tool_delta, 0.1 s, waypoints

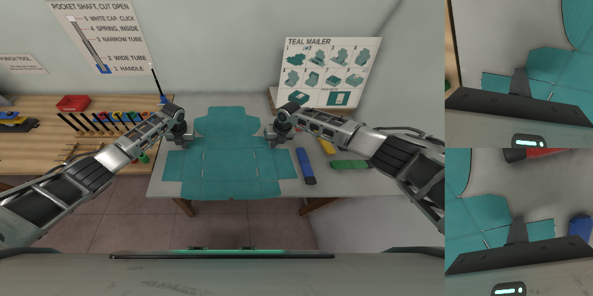R 233 553 402, 3 100 6, 100 -3 1, 0. L -173 553 397, -3 100 6, 100 3 1, 0. Base. Head 0 55. Camera 1325, 0 82 57, 100 0 0

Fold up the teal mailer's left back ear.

R483504501500495500500 L484504501500496500501 B500500500 E495496
